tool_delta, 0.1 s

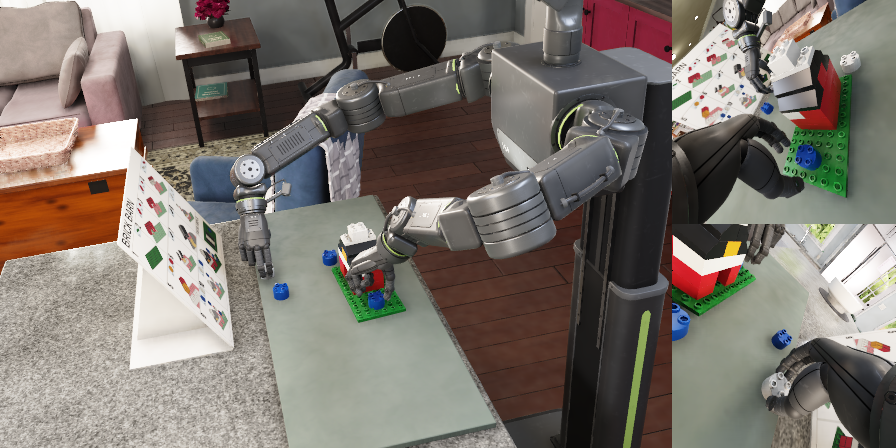R -224 820 1268, 0 100 0, 10 0 -100, 28, tips 13 19 104, 20 59 106, 5 59 105, -8 34 55, -17 33 50. L -2 791 1110, -1 100 -1, 88 0 -47, 41, tips 12 -13 104, 20 -66 105, 5 -66 105, -8 -34 49, -19 -35 44. Base. Camera 853, -5 50 87, 100 9 0

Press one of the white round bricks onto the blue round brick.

R505505481500500498482t503530488i498488496m500488495r500500498l500500498 L433516481500501489504t500502500i499498500m500498500r500500503l501502505 B500500500
